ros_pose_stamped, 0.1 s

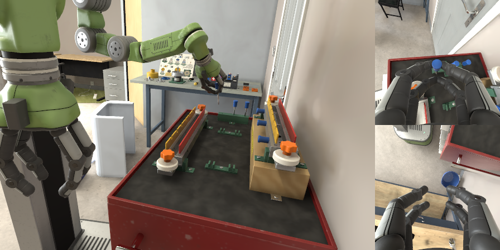R 359 -519 1100, -1 0 -100, 99 14 -1, 35, tips 19 -26 147, 18 26 147, -18 25 147, -18 -25 147. L 599 167 1105, 37 54 -76, 92 -32 22, 9, tips 18 11 145, 18 -14 145, -18 -5 145, -18 5 145. Base. Camera 583 -791 1315, -9 92 -37, 99 12 5
right_pose: {position: {x: 0.3586, y: -0.5190, z: 1.0995}, orientation: {x: -0.655, y: -0.755, z: 0.001, w: 0.003}}
right_gripper: {position: 0.0354}
right_thumb: {thumb_x: 0.0189, thumb_y: -0.0257, thumb_z: 0.1471}
right_index: {index_x: 0.0184, index_y: 0.0257, index_z: 0.1471}
right_middle: {middle_x: -0.0184, middle_y: 0.0252, middle_z: 0.1470}
right_ring: {ring_x: -0.0184, ring_y: -0.0253, ring_z: 0.1468}
left_pose: {position: {x: 0.5993, y: 0.1667, z: 1.1053}, orientation: {x: -0.742, y: -0.572, z: -0.331, w: 0.108}}
left_gripper: {position: 0.0086}
left_thumb: {thumb_x: 0.0181, thumb_y: 0.0109, thumb_z: 0.1453}
left_index: {index_x: 0.0184, index_y: -0.0138, index_z: 0.1455}
left_middle: {middle_x: -0.0184, middle_y: -0.0047, middle_z: 0.1449}
left_ring: {ring_x: -0.0184, ring_y: 0.0045, ring_z: 0.1451}
base: {forward: 0.0000, left: 0.0000, turn_left: 0.000}

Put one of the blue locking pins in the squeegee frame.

right_pose: {position: {x: 0.3587, y: -0.5191, z: 1.0995}, orientation: {x: -0.655, y: -0.755, z: 0.001, w: 0.003}}
right_gripper: {position: 0.0355}
right_thumb: {thumb_x: 0.0189, thumb_y: -0.0258, thumb_z: 0.1471}
right_index: {index_x: 0.0184, index_y: 0.0258, index_z: 0.1471}
right_middle: {middle_x: -0.0184, middle_y: 0.0253, middle_z: 0.1470}
right_ring: {ring_x: -0.0184, ring_y: -0.0258, ring_z: 0.1467}
left_pose: {position: {x: 0.5797, y: 0.1563, z: 1.1096}, orientation: {x: -0.701, y: -0.629, z: -0.331, w: 0.056}}
left_gripper: {position: 0.0000}
left_thumb: {thumb_x: 0.0182, thumb_y: -0.0154, thumb_z: 0.1289}
left_index: {index_x: 0.0184, index_y: 0.0236, index_z: 0.1210}
left_middle: {middle_x: -0.0184, middle_y: 0.0303, middle_z: 0.1179}
left_ring: {ring_x: -0.0184, ring_y: -0.0314, ring_z: 0.1181}
